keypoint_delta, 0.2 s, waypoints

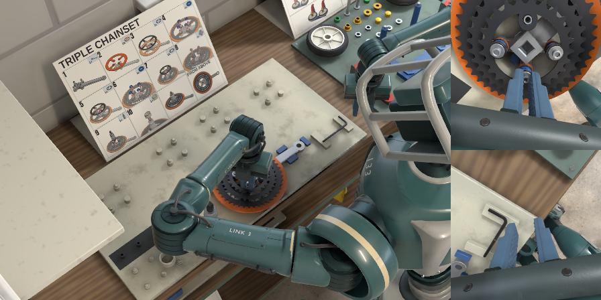R 307 1270 1030, 0 100 0, 100 0 -8, 23. L 3 1286 824, 0 100 0, 95 0 -31, 9. Base. Camera 1347, -3 81 58, 100 4 0

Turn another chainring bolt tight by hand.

R500500500 L499500499492500503509500498 B500500500
